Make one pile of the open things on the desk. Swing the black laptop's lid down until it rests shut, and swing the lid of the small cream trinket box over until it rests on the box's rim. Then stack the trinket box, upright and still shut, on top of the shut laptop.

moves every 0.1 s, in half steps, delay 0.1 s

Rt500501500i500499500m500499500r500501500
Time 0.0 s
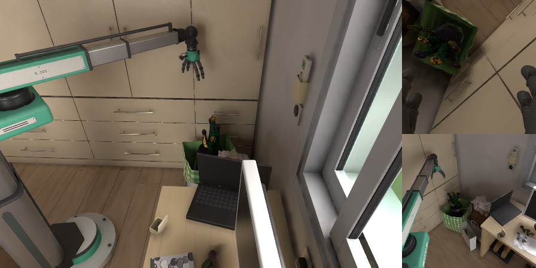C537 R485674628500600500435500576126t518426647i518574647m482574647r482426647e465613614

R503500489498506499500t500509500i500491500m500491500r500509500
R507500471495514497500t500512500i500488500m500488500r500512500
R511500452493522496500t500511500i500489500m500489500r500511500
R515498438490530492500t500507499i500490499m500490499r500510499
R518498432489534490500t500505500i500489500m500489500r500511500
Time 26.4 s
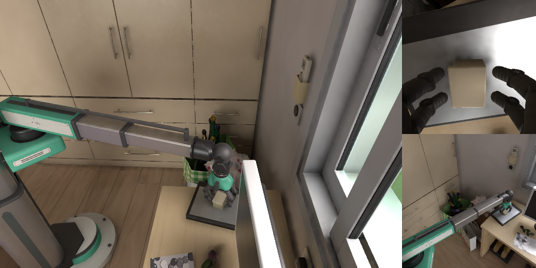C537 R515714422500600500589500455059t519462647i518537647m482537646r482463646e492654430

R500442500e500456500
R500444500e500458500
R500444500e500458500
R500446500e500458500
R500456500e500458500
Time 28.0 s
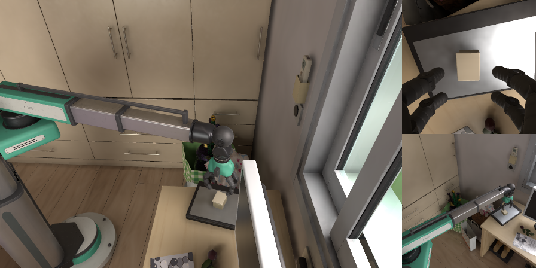C537 R515697422500600500589500455059t519462647i518537647m482537646r482463646e492635430

done
